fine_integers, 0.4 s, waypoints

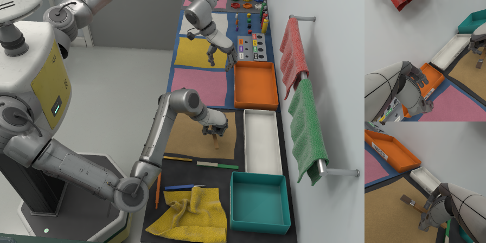R 663 12 46, -1 1 -100, 99 17 0, 1, tips 18 39 122, 19 64 124, 7 48 70, -11 45 62. L 679 272 153, 0 0 -100, -96 28 0, 44, tips 14 -20 134, 25 -81 135, 6 -81 135, -11 -82 131. Base. Camera 608 -766 1036, -5 64 -77, 100 7 0
66323,1231,4571,-20162,-23991,-11,57,1779,3924,12227,1904,6447,12354,675,4755,6978,-1081,4529,6224,67872,27187,15314,-18892,25099,42,4448,1363,-2023,13363,2475,-8087,13521,633,-8094,13508,-1120,-8212,13135,0,0,0

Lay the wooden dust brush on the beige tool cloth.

66772,3938,3539,-22518,-21909,-3,0,1856,4326,12108,1962,6050,12209,673,4757,6969,-1080,4538,6227,67873,27183,15309,-18890,25103,38,4454,1409,-2005,13367,2472,-8094,13519,635,-8088,13512,-1125,-8143,13131,-2,-7,-3
